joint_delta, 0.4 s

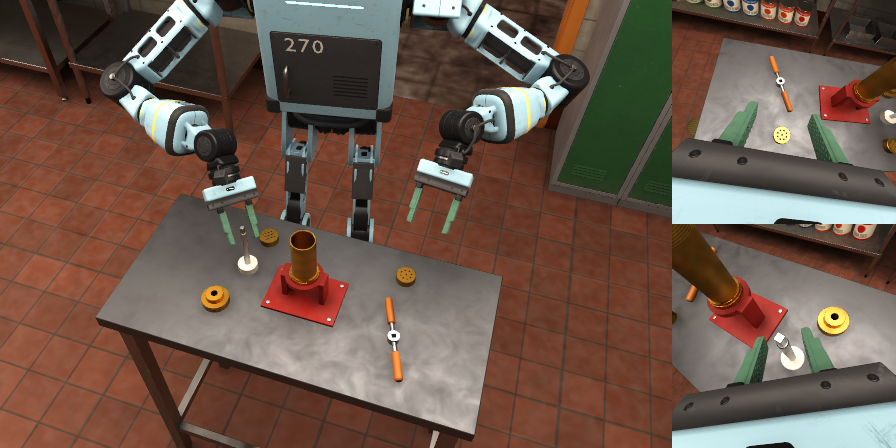R joints 57 44 -67 112 -150 53 40, 510 -125 118, 63 37 -68, 51 -86 0, 45. L joints 50 65 -51 126 39 -57 -136, 486 270 198, 71 -22 -67, -29 -96 0, 66. Torso joints 509. Base. Camera 1328 171 1140, -65 -7 -76, -13 99 1

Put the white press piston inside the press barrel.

R499501500502499500500455 B500500500
